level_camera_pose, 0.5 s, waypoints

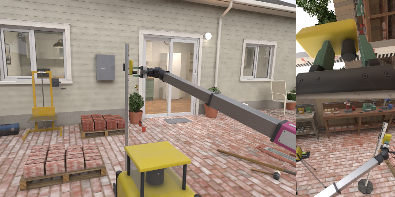R -106 50 1667, -99 0 17, 0 100 0, 50. Camera 1335, 0 16 99, 100 -2 0
R474513667401500517500600500050

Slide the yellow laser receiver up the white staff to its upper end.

R494513664401500517500600499094
